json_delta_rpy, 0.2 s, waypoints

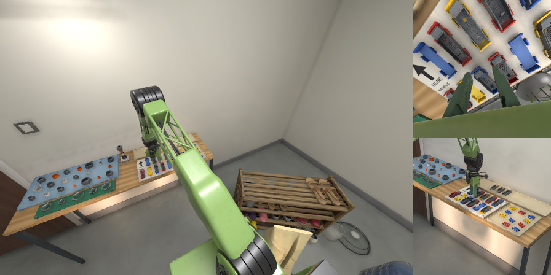R 922 171 51, 0 0 -100, -44 -90 0, 42. Base. Camera 17 156 930, 71 -36 -61, -45 -89 0

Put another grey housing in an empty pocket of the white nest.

{"arm": {"position": {"x": 33.9, "y": -14.9, "z": 0.0}, "rotation": {"roll": 0.0, "pitch": 0.0, "yaw": -22.5}}}
